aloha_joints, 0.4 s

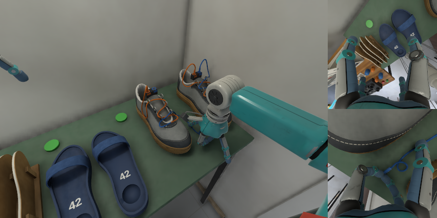R joints -7 11 -2 93 11 -86 91, 298 -343 12, 0 1 -100, -1 -100 -1, 0, tips 0 -6 112, 86 0 116, 0 6 112, -86 0 117. L joints 74 30 -69 84 -101 89 -23, 479 88 312, 0 0 -100, 0 -100 0, 126, tips 0 73 123, 73 0 123, 0 -73 123, -73 0 123. Torso joints 665. Base. Head -36 44. Camera 142 -48 462, 58 -42 -70, -59 -81 0
[1.287, 0.525, -1.203, 1.473, -1.766, 1.558, -0.401, 1.00, 0.000, 0.073, 0.123, 0.073, 0.000, 0.123, 0.000, -0.073, 0.123, -0.073, 0.000, 0.123, -0.114, 0.186, -0.027, 1.616, 0.191, -1.497, 1.586, 0.00, 0.000, -0.006, 0.112, 0.086, 0.000, 0.116, 0.000, 0.006, 0.112, -0.086, 0.000, 0.117, 0.665, 0.000, 0.000, 0.000, -0.629, 0.775]

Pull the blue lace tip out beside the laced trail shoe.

[1.286, 0.524, -1.203, 1.473, -1.767, 1.557, -0.401, 1.00, 0.000, 0.073, 0.123, 0.073, 0.000, 0.123, 0.000, -0.073, 0.123, -0.073, 0.000, 0.123, -0.140, 0.194, -0.046, 1.603, 0.198, -1.454, 1.595, 0.00, 0.000, -0.003, 0.109, 0.086, 0.000, 0.116, 0.000, 0.001, 0.109, -0.086, 0.000, 0.117, 0.665, 0.000, 0.000, 0.000, -0.628, 0.776]
